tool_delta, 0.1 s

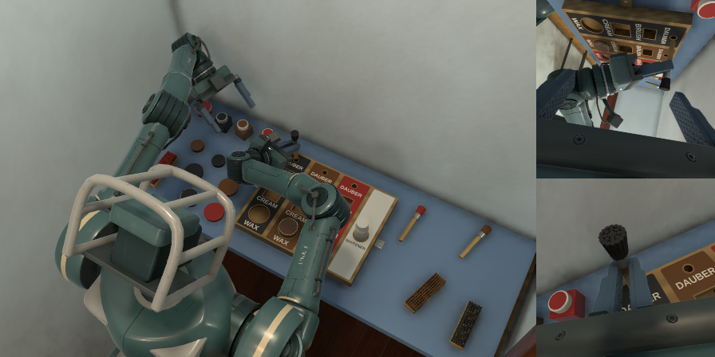R -20 1267 903, 64 47 61, 69 0 -72, 10. L -171 1169 936, 52 63 -58, 72 5 70, 110. Base. Camera 1369, -6 84 53, 100 7 0

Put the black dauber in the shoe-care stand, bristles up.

R490500504500499501490 L500500500 B500500500
